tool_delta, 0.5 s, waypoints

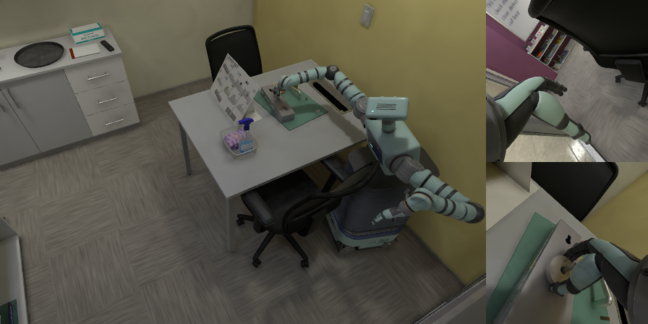R 252 1358 1766, -1 100 -1, -17 1 98, 49, tips 12 7 104, 20 68 105, 5 69 105. L 649 1265 762, 0 100 0, 99 0 16, 81, tips 13 10 103, 18 -89 104, 3 -89 105. Base. Camera 1440, 2 75 66, 100 -2 0

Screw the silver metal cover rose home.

R501499500499499566485t503519498i499492499m500489498 L500500500 B500500500
